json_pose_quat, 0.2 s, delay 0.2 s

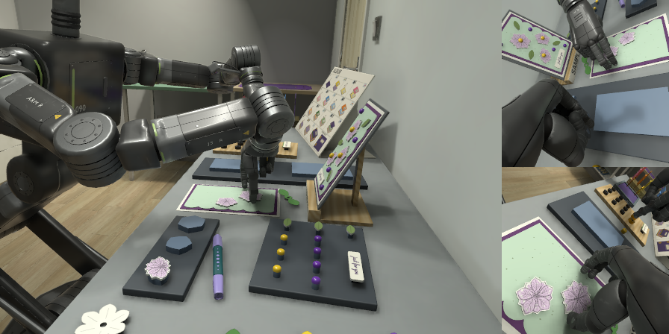R 561 -70 19, -1 2 -100, -41 91 2, 61, tips 15 9 124, 23 84 125, 7 85 125, -10 40 66, -22 39 59. L 514 127 93, 0 0 -100, -66 75 -1, 0, tips 21 -44 80, 17 -48 124, 7 -44 74, -10 -40 66, -22 -39 60. Base. Camera 763 -785 325, -26 91 -32, 96 28 3
{"right": {"position": [0.561, -0.070, 0.019], "rotation": [0.003, 0.209, -0.978, -0.011], "gripper": 0.061, "thumb": [0.015, 0.009, 0.124], "index": [0.023, 0.084, 0.125], "middle": [0.007, 0.085, 0.125], "ring": [-0.010, 0.040, 0.066], "little": [-0.022, 0.039, 0.059]}, "left": {"position": [0.514, 0.127, 0.093], "rotation": [0.001, -0.350, 0.937, -0.002], "gripper": 0.000, "thumb": [0.021, -0.044, 0.080], "index": [0.017, -0.048, 0.124], "middle": [0.007, -0.044, 0.074], "ring": [-0.010, -0.040, 0.066], "little": [-0.022, -0.039, 0.060]}, "base": [0.000, 0.000, 0.000]}

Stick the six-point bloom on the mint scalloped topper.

{"right": {"position": [0.562, -0.068, 0.019], "gripper": 0.060, "little": [-0.021, 0.039, 0.060]}, "left": {"thumb": [0.021, -0.045, 0.081], "index": [0.017, -0.047, 0.124], "ring": [-0.010, -0.039, 0.067], "little": [-0.022, -0.038, 0.060]}}
